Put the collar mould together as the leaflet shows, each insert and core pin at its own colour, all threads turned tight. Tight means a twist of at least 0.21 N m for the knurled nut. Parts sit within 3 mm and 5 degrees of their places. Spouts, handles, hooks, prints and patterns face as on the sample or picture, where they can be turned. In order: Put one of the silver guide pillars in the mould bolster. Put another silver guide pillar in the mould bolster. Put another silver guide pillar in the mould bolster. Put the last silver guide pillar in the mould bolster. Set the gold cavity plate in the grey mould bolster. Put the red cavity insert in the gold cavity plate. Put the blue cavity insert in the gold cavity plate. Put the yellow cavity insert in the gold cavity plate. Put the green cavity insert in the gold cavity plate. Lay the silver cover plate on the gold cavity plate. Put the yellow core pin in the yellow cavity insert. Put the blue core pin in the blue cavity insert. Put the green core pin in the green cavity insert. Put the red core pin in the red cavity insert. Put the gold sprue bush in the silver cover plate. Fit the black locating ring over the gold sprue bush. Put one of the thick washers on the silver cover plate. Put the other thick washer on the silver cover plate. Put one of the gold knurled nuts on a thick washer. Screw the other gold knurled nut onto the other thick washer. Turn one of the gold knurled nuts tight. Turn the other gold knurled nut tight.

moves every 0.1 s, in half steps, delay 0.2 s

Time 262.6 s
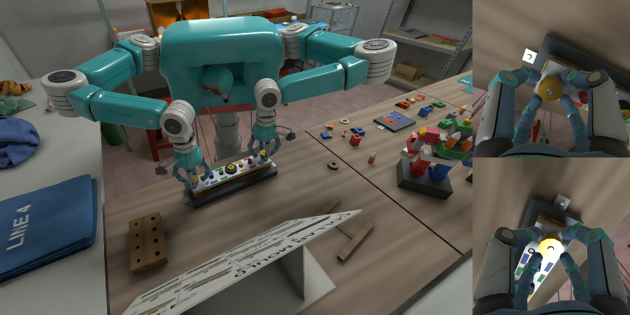C543 R462619359500600498479502598038t500474623i526500623m500526623r474500623e392556378 L518619387500600498523498403039t500526623i526500623m500474623r474500623e588551400

R500496500500478502500 L500498502500480500500
hold
R500498502
hold
hold
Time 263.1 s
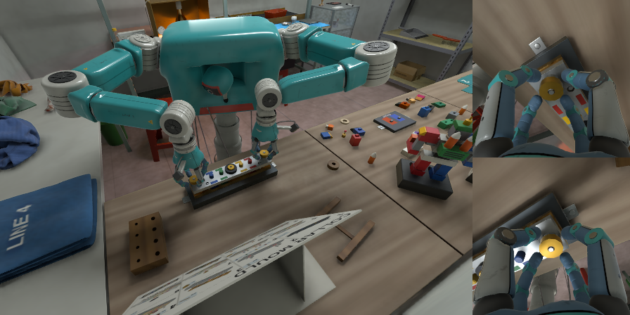C543 R462619359500600498435501576038t500474623i526500623m500526623r474500623e393556378 L518619387500600498563499423039t500526623i526500623m500474623r474500623e589552400

hold
R498500502
hold
R500498502
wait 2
Rt500506500i492500500m500495500r505500500 Lt500495500i493500500m500508500r506500500
Ri490500500 Li490500500m500511500
Rt500506500i495500500m500495500r505500500 Lt500494500i493500500m500507500r506500500
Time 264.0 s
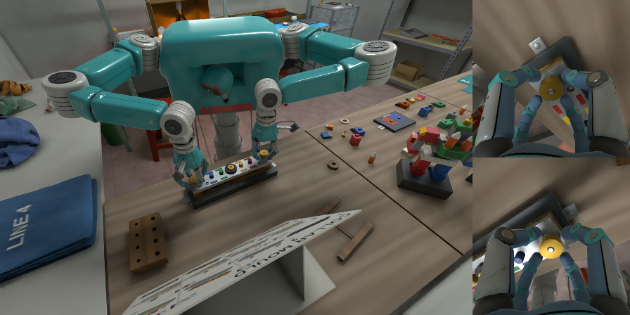C543 R462620359500600498436501577038t500474623i526500623m500526623r474500623e393557378 L518619387500600498563499423039t500526623i526500623m500474623r474500623e589552400

Rt500506500i495500500m500495500r505500500 Lt500494500i495500500m500505500r506500500
Rt500501500i500500499m500495500r505500500 Lt500498500i499500500m500501500r504500500
Rt500506497i492500497m500493497r507500497 Lt500490495i484500493m500516493r514500493
Rt500516492i478500488m500480489r520500489 Lt500482490i474500484m500526484r524500485
Rt500521488i471500483m500474483r526500483 Lt500481489i472500483m500527483r525500484
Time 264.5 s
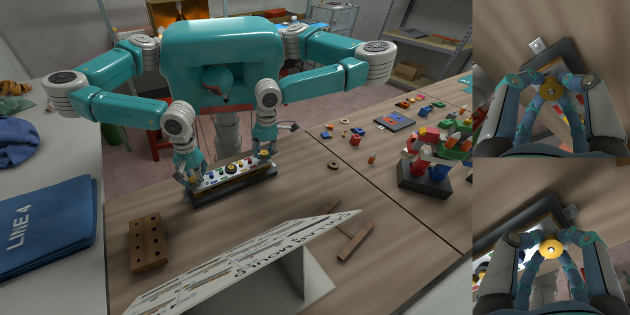C543 R462620359500600498436502577027t500480624i520500624m500520624r479500624e393557378 L519619387500600498563499423026t500520624i520500624m500481624r480500624e589552400

R500496502500526498500t500520489i473500484m500475485r525500485e498494500 L500496500500522500500e498492500
R500496502500570498500 L500496502500564498500t500483490i474500484r523500486
R500496502502598498500 L500496502498592498500
R500496502502606498500 L500496500498600500500
R500496502502608500500 L500496500500602500500
